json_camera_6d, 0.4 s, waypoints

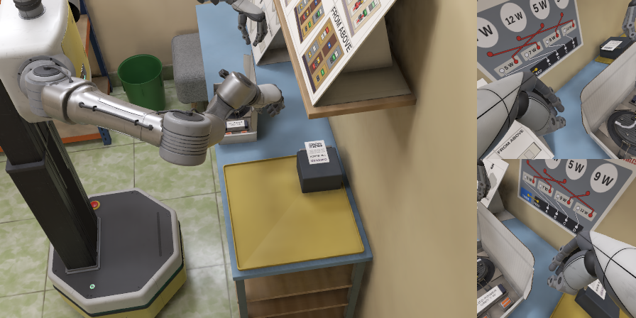R 80 -153 1666, -2 44 90, 89 -40 21, 8, tips 17 38 134, 25 62 135, 6 63 136, -11 63 131. L 47 -405 1877, 3 80 60, -96 -13 23, 9, tips 16 -38 134, 25 -63 136, 6 -63 136, -11 -64 131. Base. Camera 2170, -6 -64 -77
{"right": {"position": [0.080, -0.153, 1.666], "rotation": [-0.447, -0.808, 0.384, 0.894, -0.396, 0.209], "gripper": 0.008, "thumb": [0.017, 0.038, 0.134], "index": [0.025, 0.062, 0.135], "middle": [0.006, 0.063, 0.136], "ring": [-0.011, 0.063, 0.131]}, "left": {"position": [0.047, -0.405, 1.877], "rotation": [-0.268, 0.582, -0.768, -0.963, -0.134, 0.234], "gripper": 0.009, "thumb": [0.016, -0.038, 0.134], "index": [0.025, -0.063, 0.136], "middle": [0.006, -0.063, 0.136], "ring": [-0.011, -0.064, 0.131]}, "base": [0.000, 0.000, 0.000]}

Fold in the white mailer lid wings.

{"right": {"position": [0.072, -0.142, 1.688], "rotation": [-0.294, -0.863, 0.410, 0.956, -0.260, 0.137], "gripper": 0.008, "thumb": [0.017, 0.038, 0.135], "index": [0.025, 0.063, 0.135], "middle": [0.006, 0.063, 0.135], "ring": [-0.011, 0.063, 0.131]}, "left": {"position": [0.046, -0.379, 1.885], "rotation": [-0.134, 0.583, -0.801, -0.990, -0.054, 0.126], "gripper": 0.008, "thumb": [0.016, -0.038, 0.134], "index": [0.024, -0.063, 0.136], "middle": [0.006, -0.063, 0.135], "ring": [-0.011, -0.064, 0.131]}, "base": [0.000, 0.000, 0.000]}
